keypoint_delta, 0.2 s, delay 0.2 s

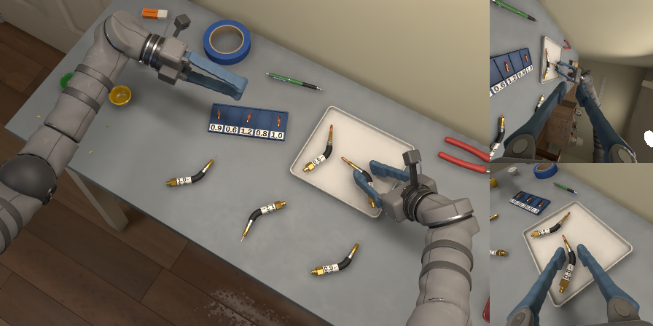R 223 1148 475, -41 65 64, 86 3 52, 26. L -45 1005 602, 91 24 -34, 20 -97 -15, 20. Camera 1177, -3 92 40, 100 3 0

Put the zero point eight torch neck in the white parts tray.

R505466491 L500500500500500500500500500
